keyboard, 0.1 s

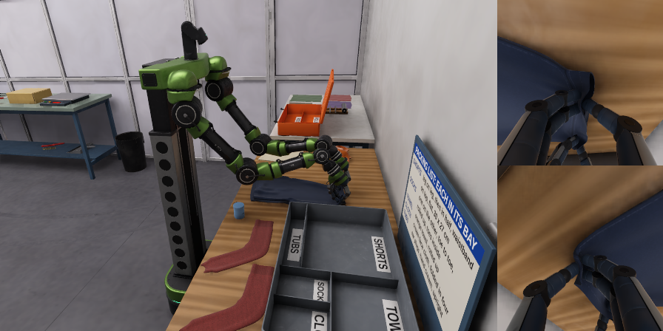R 398 808 1312, 19 98 7, -78 10 62, 0, tips 0 -8 145, 12 10 147, -12 6 146. L 425 808 1427, 5 97 -23, 97 -10 -23, 0, tips 0 11 144, 12 -7 145, -12 -4 146. Base. Camera 849, -2 42 91, 100 5 0

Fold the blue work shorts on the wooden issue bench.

B 5 0 0.0
